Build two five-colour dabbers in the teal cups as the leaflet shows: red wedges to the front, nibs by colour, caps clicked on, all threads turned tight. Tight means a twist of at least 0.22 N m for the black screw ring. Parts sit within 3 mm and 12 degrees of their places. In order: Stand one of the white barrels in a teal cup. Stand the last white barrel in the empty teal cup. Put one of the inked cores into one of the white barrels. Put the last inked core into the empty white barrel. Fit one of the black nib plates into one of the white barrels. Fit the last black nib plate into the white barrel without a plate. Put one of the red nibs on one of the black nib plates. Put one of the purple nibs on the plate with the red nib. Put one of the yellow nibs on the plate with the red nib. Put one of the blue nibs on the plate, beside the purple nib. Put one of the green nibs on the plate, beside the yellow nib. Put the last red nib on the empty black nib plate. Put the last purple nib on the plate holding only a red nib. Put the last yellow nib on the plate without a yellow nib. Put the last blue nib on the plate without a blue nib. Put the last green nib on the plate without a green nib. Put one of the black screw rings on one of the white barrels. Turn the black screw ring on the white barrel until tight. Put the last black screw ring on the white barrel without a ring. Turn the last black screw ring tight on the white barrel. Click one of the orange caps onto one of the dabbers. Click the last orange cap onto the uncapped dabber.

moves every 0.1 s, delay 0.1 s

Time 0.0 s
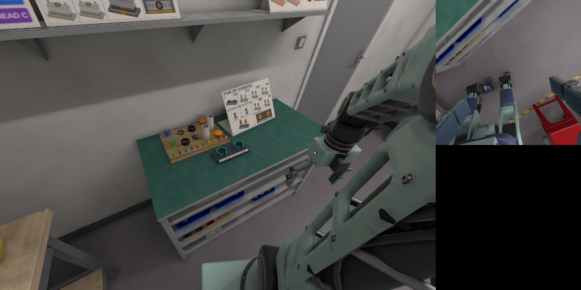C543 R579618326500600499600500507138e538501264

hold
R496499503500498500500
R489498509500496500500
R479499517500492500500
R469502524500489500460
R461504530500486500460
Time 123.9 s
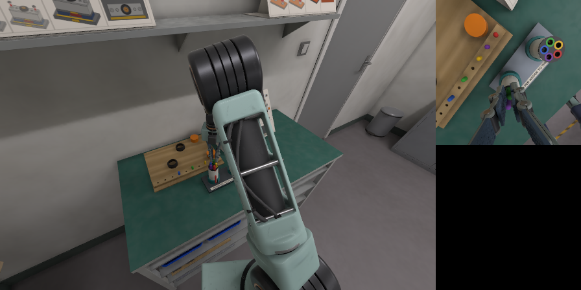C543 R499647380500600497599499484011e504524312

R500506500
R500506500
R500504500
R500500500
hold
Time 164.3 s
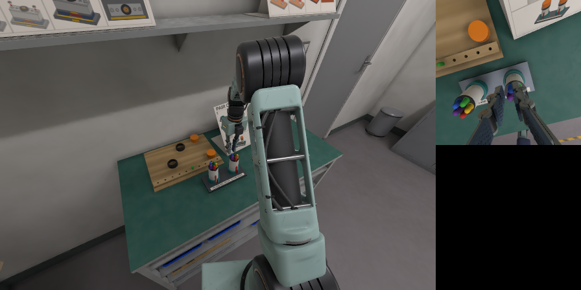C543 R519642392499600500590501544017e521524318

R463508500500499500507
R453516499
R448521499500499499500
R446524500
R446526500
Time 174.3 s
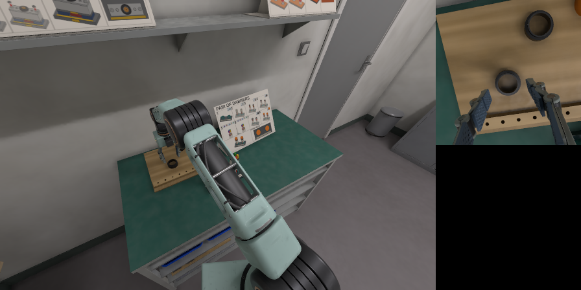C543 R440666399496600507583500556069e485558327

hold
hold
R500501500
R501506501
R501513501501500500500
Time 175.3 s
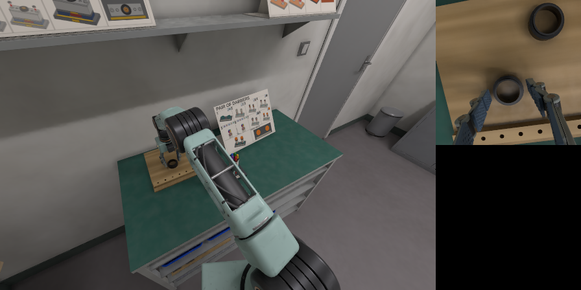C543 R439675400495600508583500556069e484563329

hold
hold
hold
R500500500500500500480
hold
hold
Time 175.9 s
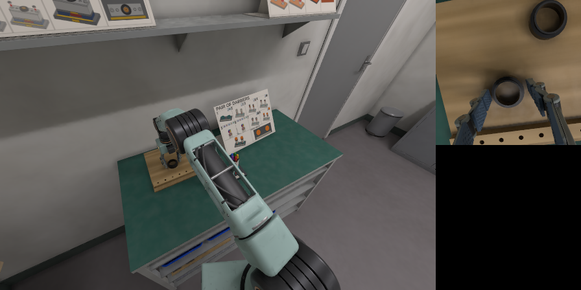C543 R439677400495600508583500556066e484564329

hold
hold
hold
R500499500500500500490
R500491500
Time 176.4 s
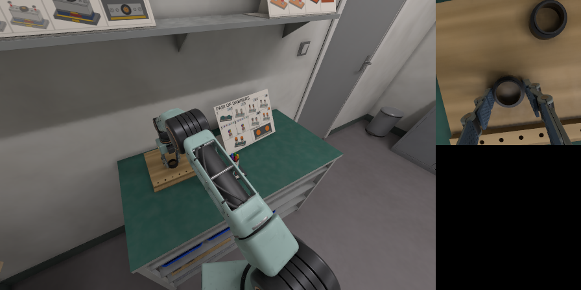C543 R439677400495600508583500556055e484564329

R503482499500499500500
R514475498500495500500
R526473497500490500500e516468495
R538471496499486500500
R545471494499484499500
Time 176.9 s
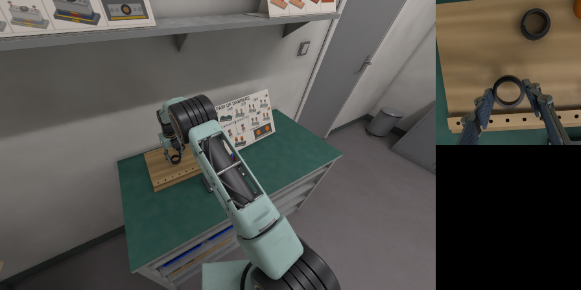C543 R447665399494600508577500564055e488554327

R551472494500482499500
R553475493500481499500
R553477493499480500500
R553478493499480500500
R555479494499480499500
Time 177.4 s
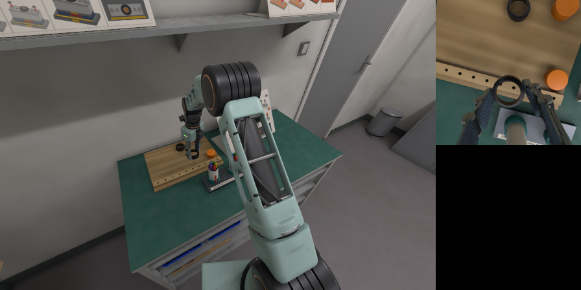C543 R475651395492599506550499587055e507534324

R555481493499480499500
R555483493499480499500
R556484493500480499500
R555486493500480500500
R551490493499481500500
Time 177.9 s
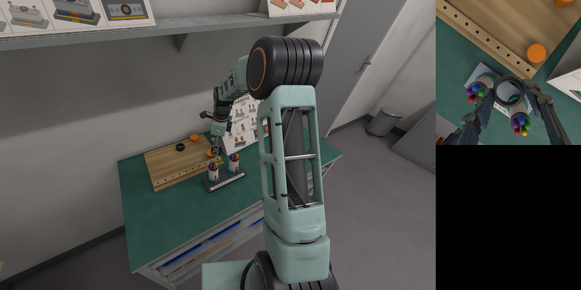C543 R504641391491600502514499599055e527524319

R544495495499484499500
R536500496500487499500
R524505497500491500500
R513508498500495500500
R505507500
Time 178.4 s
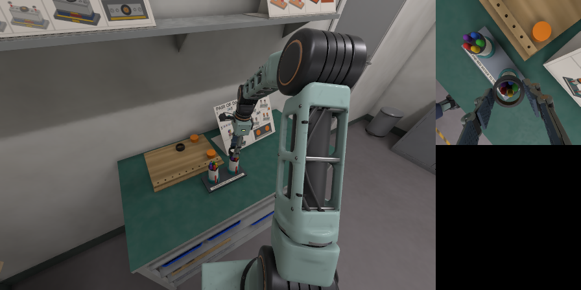C543 R523641389490600499489500599055e539522316

hold
hold
hold
R500501499
R499502499
R498504499
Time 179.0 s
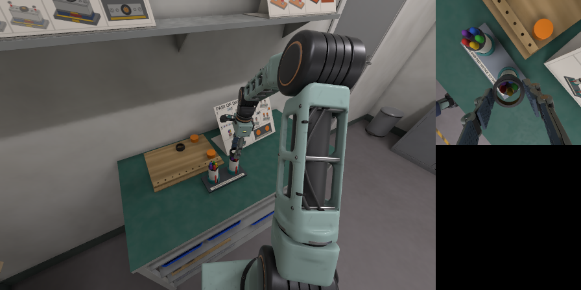C543 R524642388491600499488500599055e540522317

R498505500
R500506500
R501506500
R500506500
R500505500
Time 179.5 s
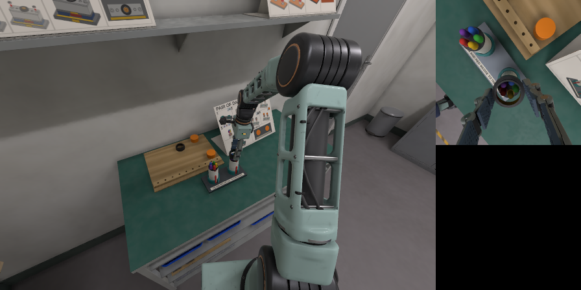C543 R524645388491600499488500599055e540523318

R500505500
R500506500
R500506500
R500506500
R500506500
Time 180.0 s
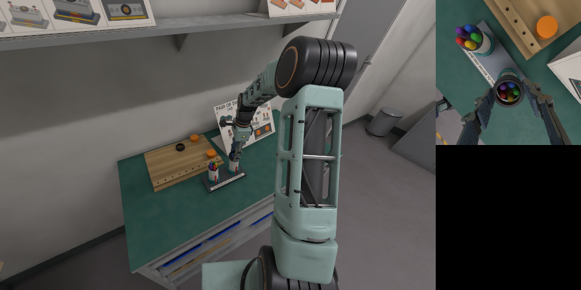C543 R524648388491600499488500599055e540525319

R500506500
R500505500
R500505500
R500505500
R500504500
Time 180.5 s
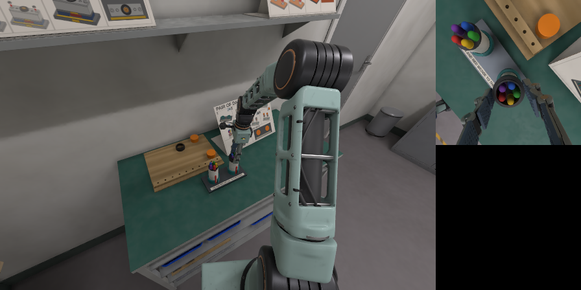C543 R524651388491600499488500599055e540526321

hold
hold
R501503501500507500500
R501503501500516500500
R500503501500527500500
R500503500500537499500
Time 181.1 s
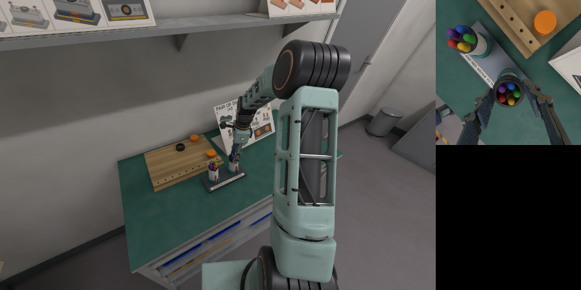C543 R524651388491600499500501600055e539526321

R500503500500542499500e480494494
R500503500500542500500
R500503500500542500500
R500503500500542500500
R499503500500542500500
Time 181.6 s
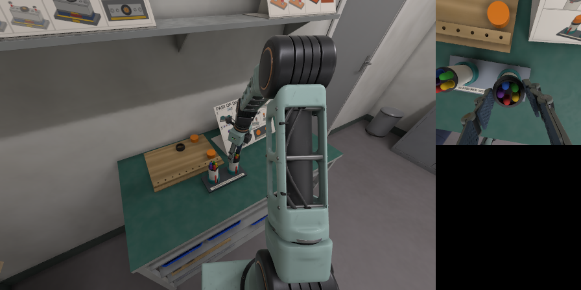C543 R524651388493600506567500574055e531523318

R499503500500542500500
R499503500499542500500
R499504500499543500500
R499504500500543501500
R499504500500543501500
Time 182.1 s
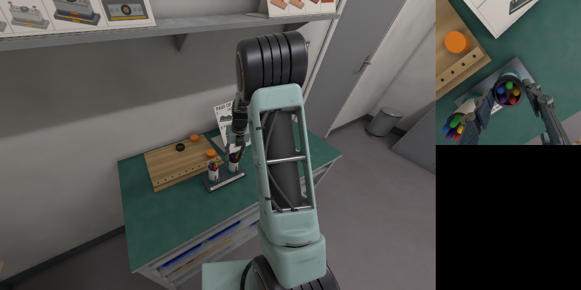C543 R524651388500600509600500506055e520523317

R498504500499543501500e474508501
R498504500499543501500
R497504500499542501500
R498504500500542501500
R498504500500542501500
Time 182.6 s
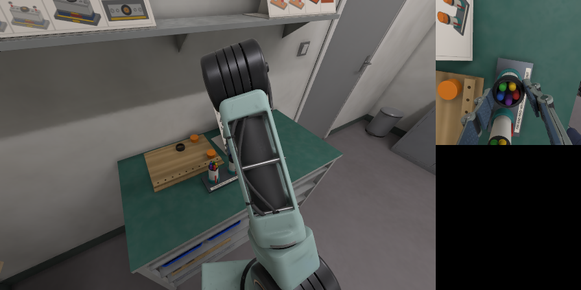C543 R524651388507600506574499433055e507526316

R497504501500543501500
R497504501500543501500
R497504501500542501500
R498504501500542501500
R498505501500541501500
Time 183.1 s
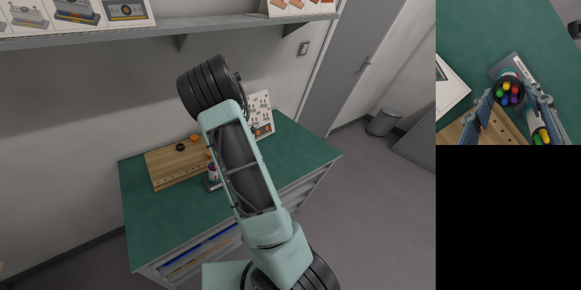C543 R524651388509600500506499400055e498533318

R498505501501532501500
R498504500500521500513
R498504501500512500500
hold
hold
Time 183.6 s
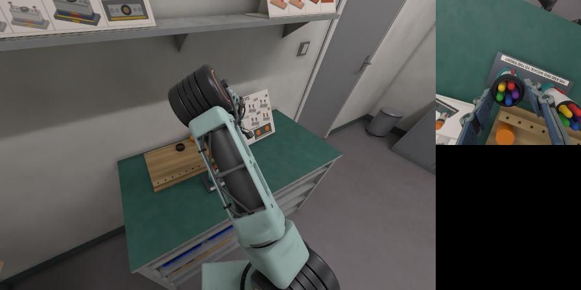C543 R524652388508600495456500410062e494537320

R500500499501498500500
R500500500500491501500e500498498
R500500500500482501500
R500500500501469501500
R500500499501457501500
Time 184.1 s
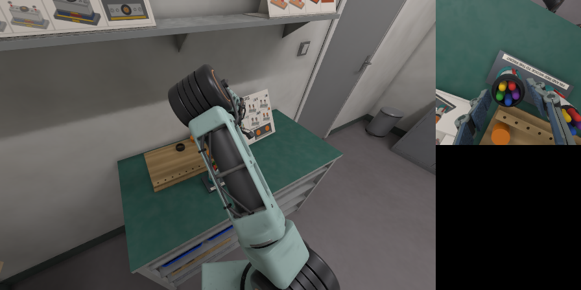C543 R524652388508600497469500405068e495536319

R501499499501452501500
R501499500500451501500
R501500500500450501500
R500500501500450501500
R500500500499450501500
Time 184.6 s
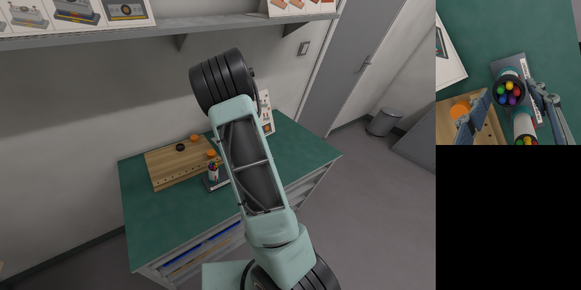C543 R524652388505600503552500415068e505529318

R501500500499450501500
R501499501499450500500
R501499500499450500500
R500500500498450500500
R501500500498451500500
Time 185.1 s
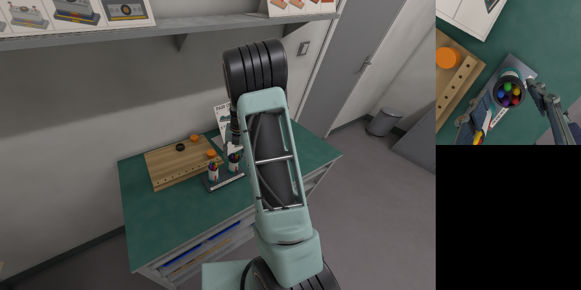C543 R524652388501600503600500493068e517526319

R500500500499450499500
R500500500500450499500
R500500500500450499500
R501500500500451500500e512501502
R500500500500451500500
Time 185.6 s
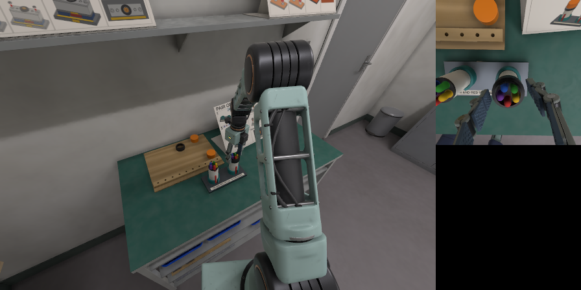C543 R524652388500600500565500576068e526526321

R500500499500452499500
R500500500500462499500
R501500500500476500500
R500500500500488500500
hold
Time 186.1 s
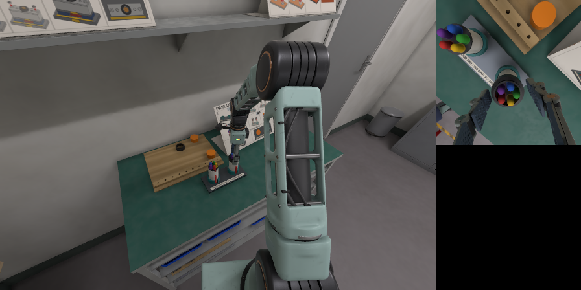C543 R524652388500600500496500600068e532526321

hold
hold
R500499500500500501480
R500498499500501501500
R500499499500508501500
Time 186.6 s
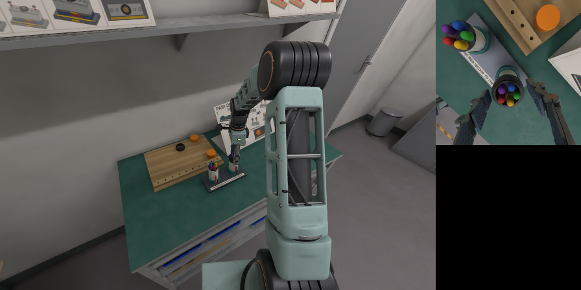C543 R524652388500600500492500600068e533526321

R500500500500517500500
R499500500499531500500
R500500500499542500500
R500500500500546500500
R499501500500547500500
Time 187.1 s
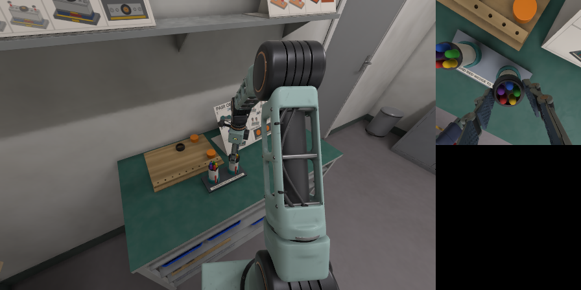C543 R524652388500600500535500594055e529525320

R499501500499548500500
R499501500499548501490
R499501499499548501500
R498501499499548501500
R497501500499547501500
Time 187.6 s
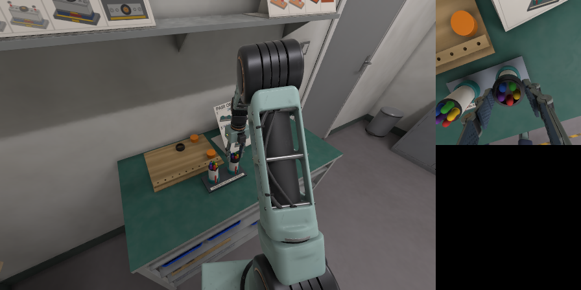C543 R524652388500600500595500531055e521526320

R497501500499547502500e484504500
R497501500499548502500
R498501499499547502500
R498501500500547502500
R498501500500547502500
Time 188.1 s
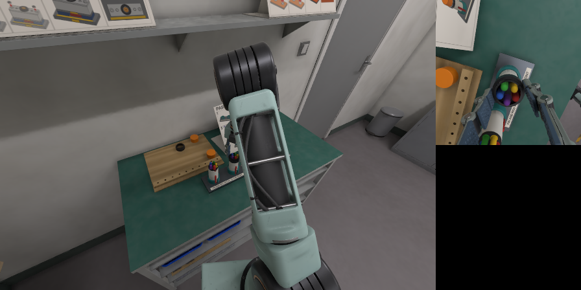C543 R524652388501600500583499445055e512528319

R497501501500547502500
R497501501500546502500
R498501501500536501500
R498501501500523501514
R499501501501512501500
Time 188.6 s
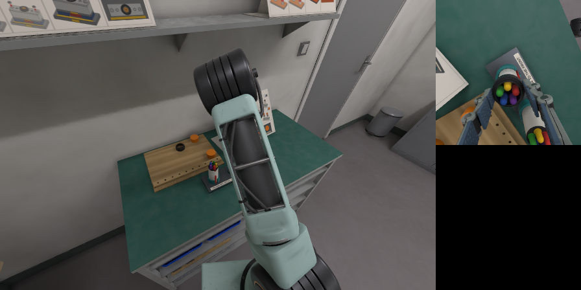C543 R524652388500600499517499401055e505530319

hold
hold
R500500500500498500500
R500500500500492500500
R500500500500483500500
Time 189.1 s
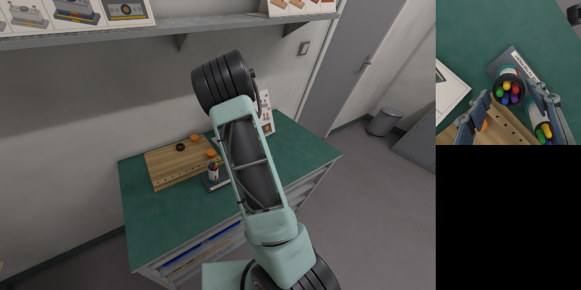C543 R524652388500600500507500400069e505530319

R501500500500469500500
R500500500501458500500e511496500
R500499500501454500500
R500499499501453499500
R501500500501452499500
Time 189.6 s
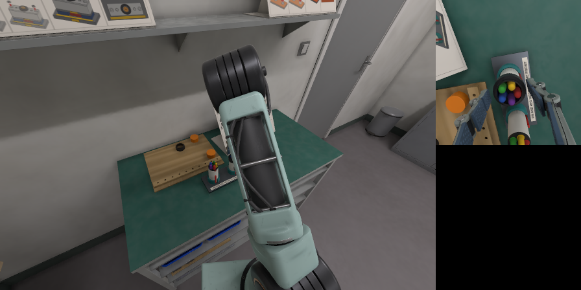C543 R523652388499600500562500422069e510528319

R501501500500452500500
R500500500500453500500
R500499500501452500500
R500499500501453500500
R501500500501453499500
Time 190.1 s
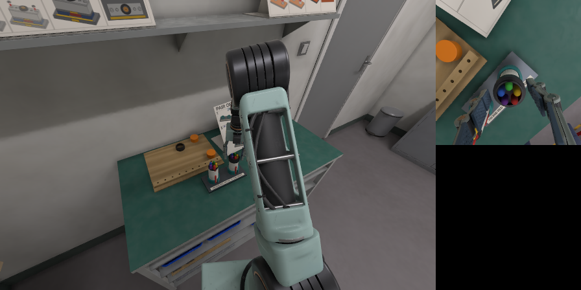C543 R523652388499600500600501501069e518526320

R501500500501452499500
R500500500500453500500
R501500500500452500500
R501500500500453500500
R500500499501452500500
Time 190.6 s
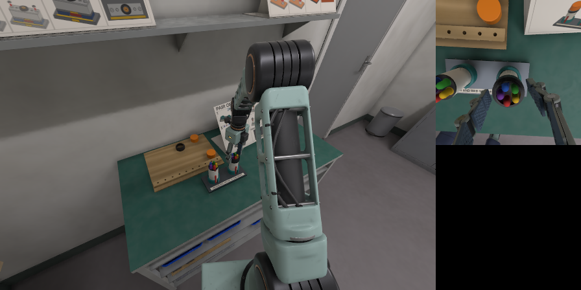C543 R524652388500600500562500578069e527525320

R500500500501454500500
R500500500500465500500
R500500500500477500500
R500500500500489500500
hold
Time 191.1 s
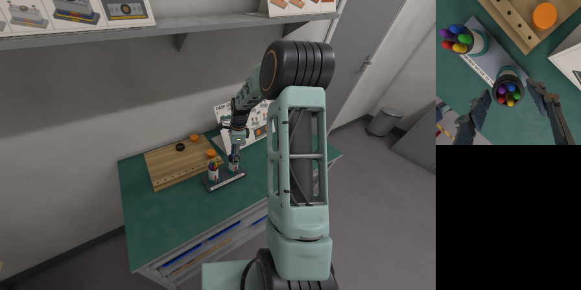C543 R523652388499600500495500600069e534526321

R499500500500500500500
hold
R500500500
hold
R500500500500500500480
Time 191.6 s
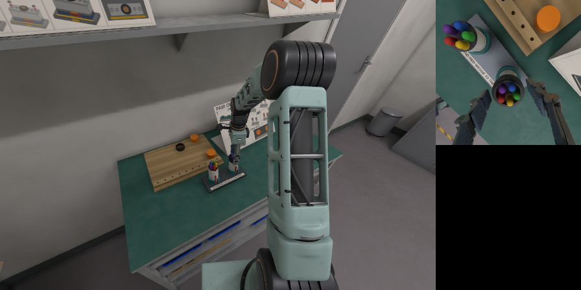C543 R524652388499600500492500600069e534526321

hold
hold
hold
hold
hold
R500500500500504500490
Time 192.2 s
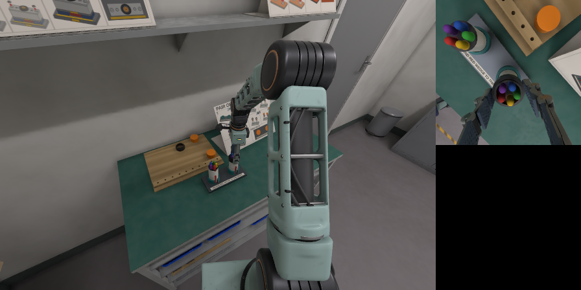C543 R523652388499600500492500600055e534526321

R500500500500512500500
R500501500500524500500e489499499
R500501500500537500500
R500501500499545500500
R499501500499547500500
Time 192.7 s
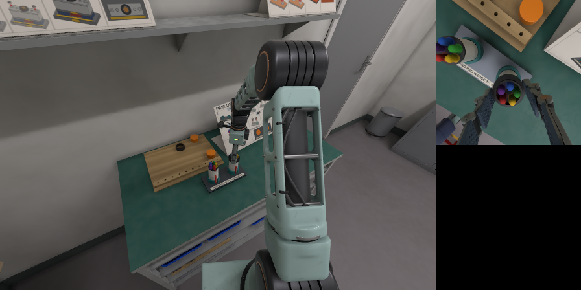C543 R524652388500600500527500596055e530525321

R499501500499547501500
R499501500499547501500
R499501500499548501500
R498501500499548501500
R498501500499548501500
